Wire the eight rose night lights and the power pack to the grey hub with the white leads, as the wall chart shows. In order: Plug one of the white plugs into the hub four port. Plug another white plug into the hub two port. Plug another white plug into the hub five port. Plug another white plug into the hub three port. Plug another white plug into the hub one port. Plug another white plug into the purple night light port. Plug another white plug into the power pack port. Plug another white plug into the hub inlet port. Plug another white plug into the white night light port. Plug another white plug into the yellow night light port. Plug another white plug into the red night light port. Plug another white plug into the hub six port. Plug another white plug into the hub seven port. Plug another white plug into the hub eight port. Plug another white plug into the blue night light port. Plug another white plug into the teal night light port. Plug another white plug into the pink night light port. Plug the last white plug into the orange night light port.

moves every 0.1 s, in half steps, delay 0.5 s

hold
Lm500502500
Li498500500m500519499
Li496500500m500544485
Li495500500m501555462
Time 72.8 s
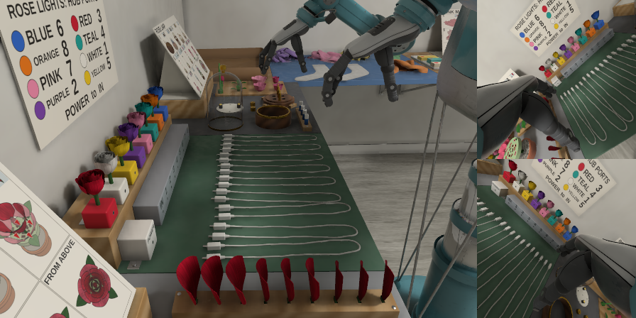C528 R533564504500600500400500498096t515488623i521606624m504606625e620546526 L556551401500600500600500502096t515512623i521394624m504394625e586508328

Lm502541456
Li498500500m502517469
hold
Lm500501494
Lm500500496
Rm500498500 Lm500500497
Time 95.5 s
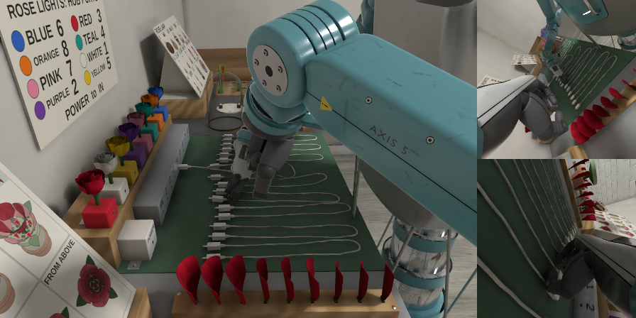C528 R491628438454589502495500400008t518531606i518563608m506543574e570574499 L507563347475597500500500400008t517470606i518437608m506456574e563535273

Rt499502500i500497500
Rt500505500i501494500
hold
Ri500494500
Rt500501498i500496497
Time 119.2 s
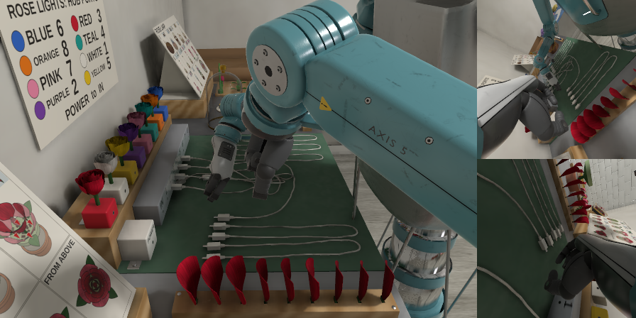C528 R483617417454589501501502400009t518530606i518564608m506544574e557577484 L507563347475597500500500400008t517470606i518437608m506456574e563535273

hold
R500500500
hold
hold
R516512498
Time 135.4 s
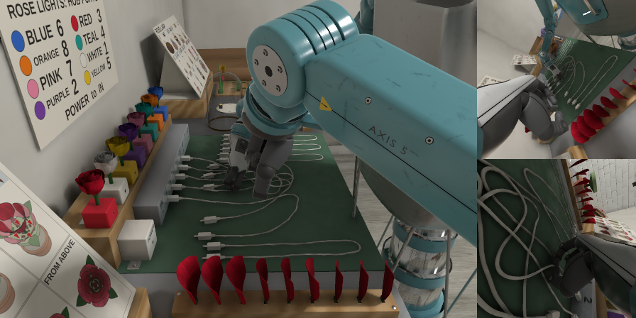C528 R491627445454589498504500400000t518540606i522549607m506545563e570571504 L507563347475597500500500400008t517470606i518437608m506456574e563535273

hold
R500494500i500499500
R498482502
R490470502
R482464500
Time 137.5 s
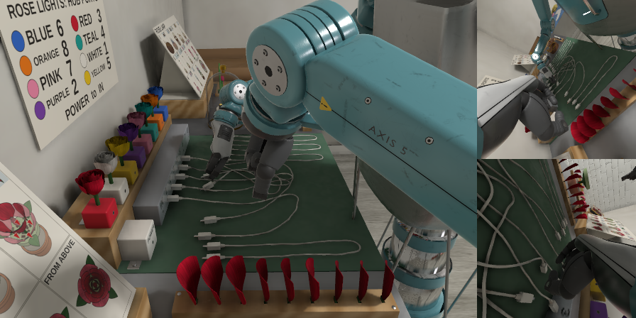C528 R480618445458591497507500400009t517530607i518564608m506543574e558568502 L507563347475597500500500400008t517470606i518437608m506456574e563535273

R498522498504494486500
R500532498
R500524498
R500510500500500500500
R500502500
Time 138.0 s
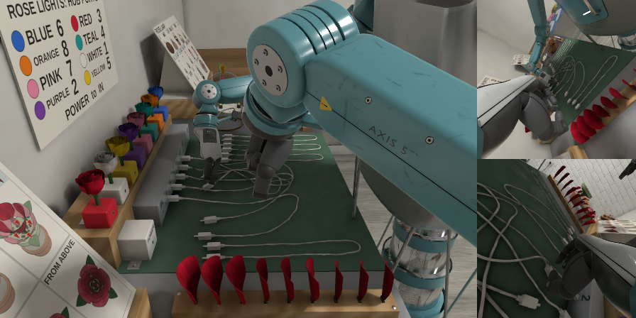C528 R480621443488599497522499402009t517530607i518564608m506543574e542564492 L507563347475597500500500400008t517470606i518437608m506456574e563535273

hold
hold
Rt500505500i500495500
hold
Ri501495500
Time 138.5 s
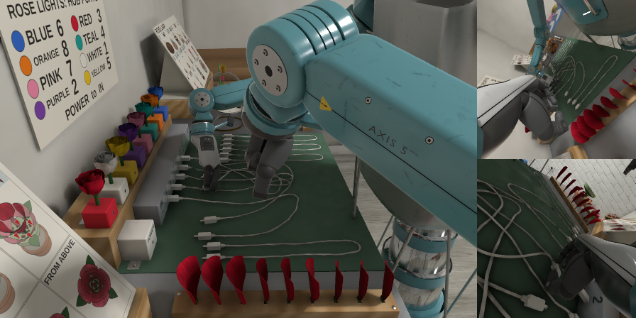C528 R480626443490599497523500403009t517530607i518564608m506543574e541564489 L507563347475597500500500400008t517470606i518437608m506456574e563535273

Ri501495500
Rt500498499i500499499
Rt501504496i501493496m500500499
Rt502513492i503487491m500500497
Rt503519489i504483489
R498482500500500502500m500500497
R494452502500502504500t502520488i504481488m500500497
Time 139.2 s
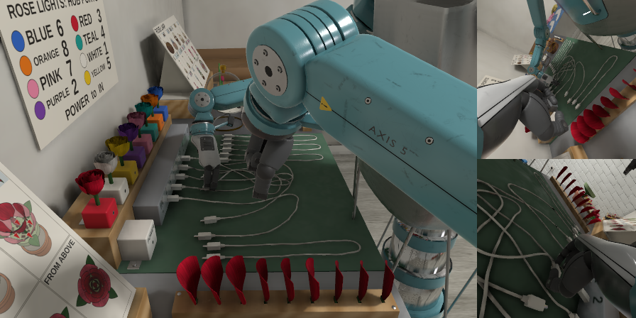C528 R480626443490599498522500403002t517534607i519558609m506543574e541564489 L507563347475597500500500400008t517470606i518437608m506456574e563535273

R480430504500508514500m500500497
R464426508498514530500m500500497
R452432509499520540500i504481487m500500497
R448442511501522542500
R448454509502518538500m500500497
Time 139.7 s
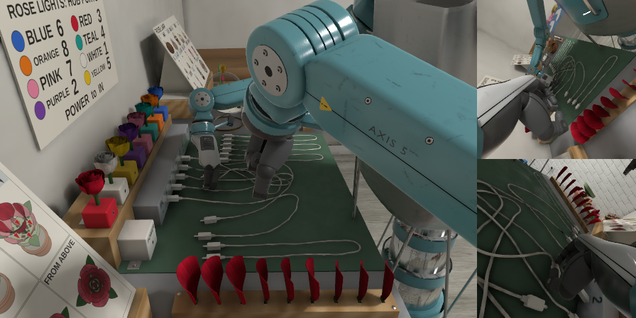C528 R480623443489599498522500403001t518535606i518557608m506543570e541563491 L507563347475597500500500400008t517470606i518437608m506456574e563535273

R452464507504514532500
R450472507502510522500
R442480507502506514500i504481486m500501499
R440490505500504508500
R450504503
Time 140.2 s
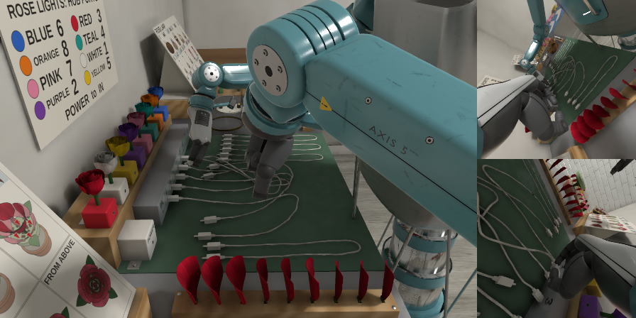C528 R468606446461592502507505400001t518535606i519557608m507543566e546562498 L507563347475597500500500400008t517470606i518437608m506456574e563535273

R468510500
R486506500
hold
hold
hold
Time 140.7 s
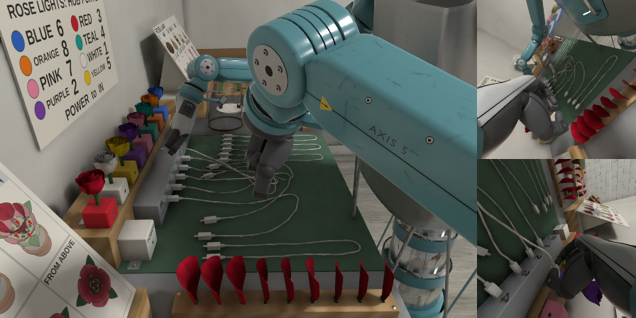C528 R453600447448585506499507400001t518535606i519557608m507544563e540560494 L507563347475597500500500400008t517470606i518437608m506456574e563535273

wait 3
R496506484502490502500
R494512468502484504500
R490510468502488502500
R488504482
R484500492500498500500
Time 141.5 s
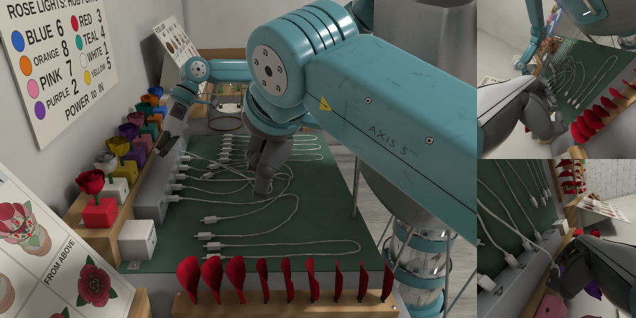C528 R450601447448585506499507400001t518535606i519557608m507544563e539560493 L507563347475597500500500400008t517470606i518437608m506456574e563535273

R484500498
R480498500
R480498502
R478498502
R474498502
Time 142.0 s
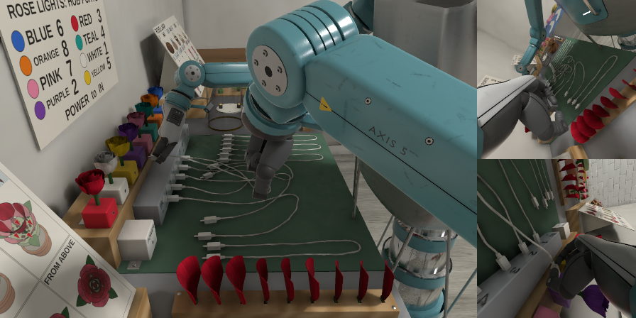C528 R448603442446584503507508401001t518535606i519557608m507544563e535559488 L507563347475597500500500400008t517470606i518437608m506456574e563535273

R472498502
R472498504
hold
hold
hold
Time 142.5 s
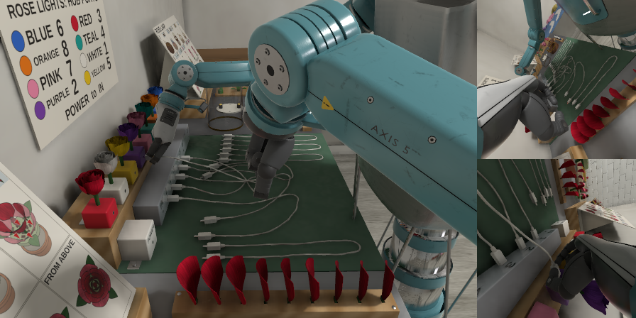C528 R444603442447584503508508401001t520535606i519557608m507544563e531556484 L508563347475597500500500400008t517470606i518437608m506456574e563535273

R494500502
R506500502
R506500502
hold
R504500500
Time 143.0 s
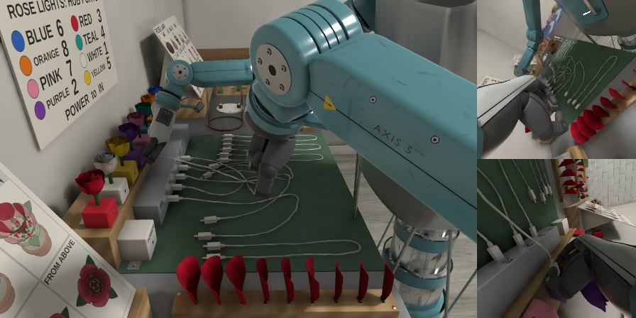C528 R442603442447585502508508401001t521535606i519557608m507544563e530555483 L508563347475597500500500400008t517470606i518437608m506456574e563535273

hold
hold
R502500500t500511494i502489494
Rt501500500i500499500
Rt500499500i500501500
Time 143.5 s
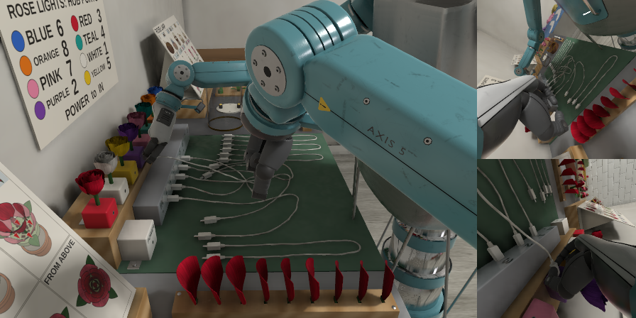C528 R443603442446584503507508401001t520535606i519557608m507544563e531556484 L507563347475597500500500400008t517470606i518437608m506456574e563535273

Rt500498500i499502500
Rt500498500i500502499
R506500500t500497500i500503500
R534490498t499496500i499505499m500499504
R568480489t498498500m500499507
R590476461498500498500m500499507
R591476431496500496500m500500506
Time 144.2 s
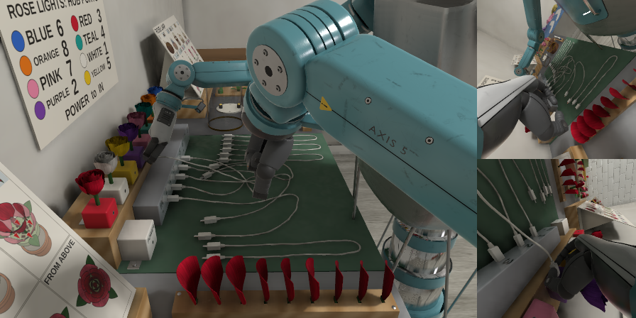C528 R443603442446584503507508401004t520533606i518559608m507544563e531556484 L507563347475597500500500400008t517470606i518437608m506456574e563535273

R581482403496502494500t499501500m500500504
R569490389496502494500
R563510387494500494500
R561530391494500494500i500499500m500501501
R557552395494502494500
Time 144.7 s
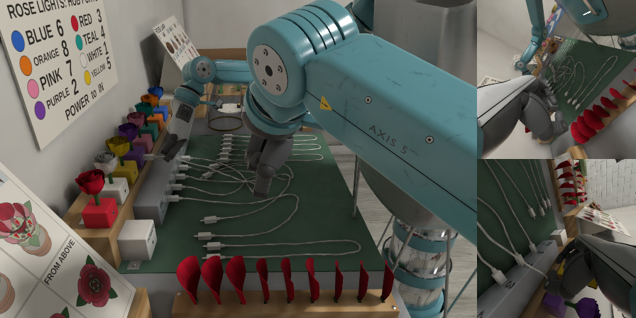C528 R460598434447585502507507400009t519530607i518564608m507543571e541562492 L507563347475597500500500400008t517470606i518437608m506456574e563535273

R553566401496502494500
R547568413496500496500
R541558427
R531544448498500498500
R522530464
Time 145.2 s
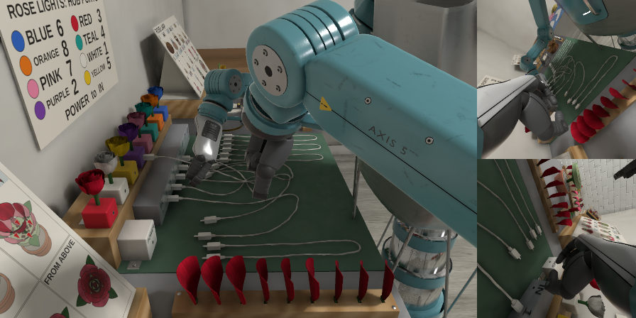C528 R477603406451587499505502400008t518530606i518564608m507544574e545571480 L507563347475597500500500400008t517470606i518437608m506456574e563535273

R510514482
hold
R500500500
hold
hold
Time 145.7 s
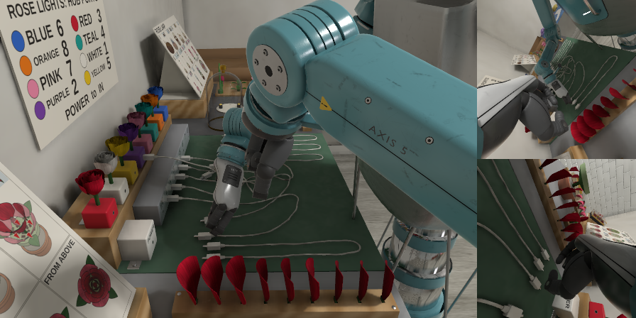C528 R486616388454589498505500400008t518530606i518563608m507544574e550576468 L507563347475597500500500400008t517470606i518437608m506456574e563535273

R514512500
R528526500
R532534500e532516500
R524536500
R514536500
R504532500
R488518500
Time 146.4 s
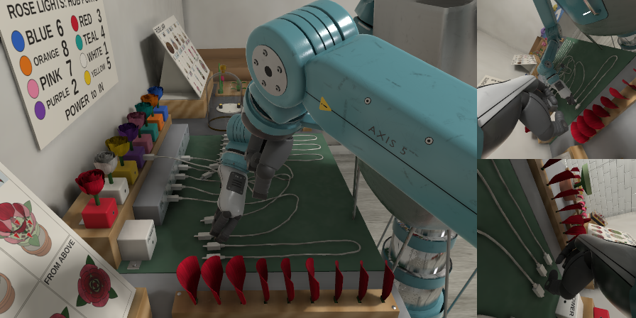C528 R490620388454589498505500400008t518530606i518563608m507544574e552578468 L507563347475597500500500400008t517470606i518437608m506456574e563535273

R476506498
R468500498
R470500498
R482500500
R492498500
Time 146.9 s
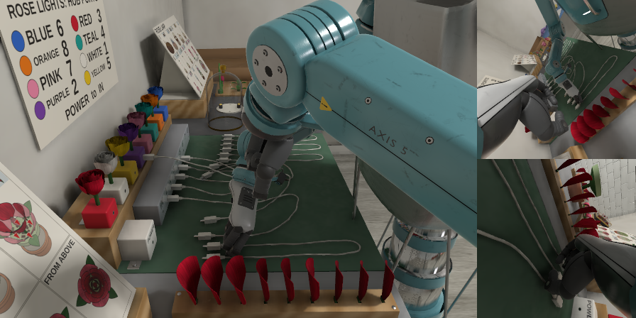C528 R492628388454589498505500400008t518530606i518563608m507544574e556579467 L507563347475597500500500400008t517470606i518437608m506456574e563535273

hold
R500500500
hold
hold
hold
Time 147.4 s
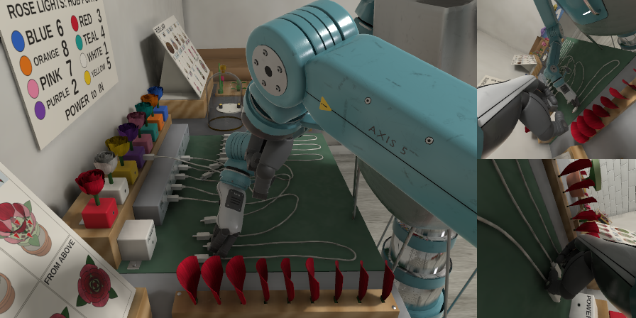C528 R486628387454589498505500400008t518530606i518563608m507544574e552578466 L507563347475597500500500400008t517470606i518437608m506456574e563535273

Rt500502500i500497500
Rt500505500i501495500
hold
Ri501495500
Rt500501498i500497498
Rt501509494i502489494m500500498
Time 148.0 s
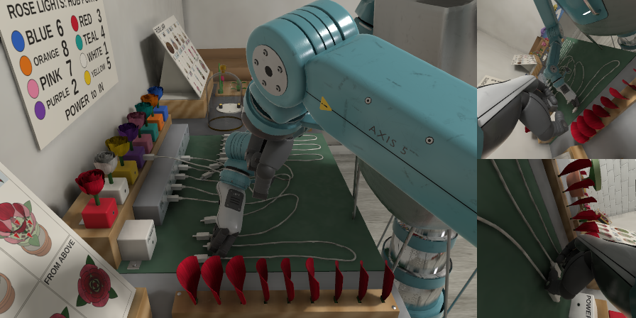C528 R486628387454589498505500400008t518531607i518563608m507544574e552578466 L507563347475597500500500400008t517470606i518437608m506456574e563535273

Rt502517489i503483489m500500497
Rt502520489i504481488m500500497
R500494500t502520488m500500497
R496472500500502500500i503481487m500500497
R486446504502502500500t503521487i504480486m500500497
